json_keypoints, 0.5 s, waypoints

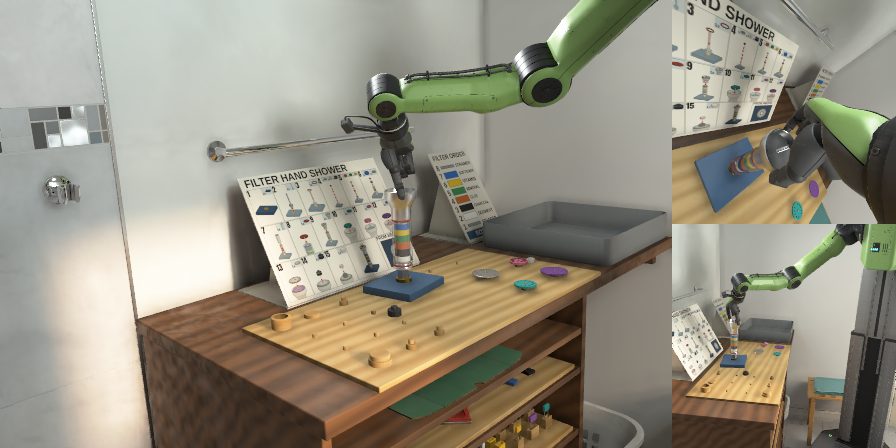R 401 -580 227, -15 7 -99, -43 -90 1, 43, tips 12 7 124, 18 86 126, 7 45 63, -11 43 55. Base. Camera 877 575 427, -27 -94 -21, -96 29 -6
{"arm": {"points": [419.3, -587.6, 345.3, 414.8, -551.0, 226.8, 387.6, -608.2, 227.1], "thumb": [11.8, 7.3, 124.3], "index": [18.0, 86.3, 125.5], "middle": [6.7, 45.1, 63.0], "ring": [-10.8, 43.2, 55.4]}, "base": [0.0, 0.0, 0.000]}

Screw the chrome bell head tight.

{"arm": {"points": [420.2, -588.3, 345.8, 418.0, -546.6, 227.5, 386.2, -612.4, 227.5], "thumb": [13.8, 0.9, 124.4], "index": [15.9, 93.0, 125.5], "middle": [6.7, 44.1, 69.0], "ring": [-9.8, 40.2, 61.4]}}
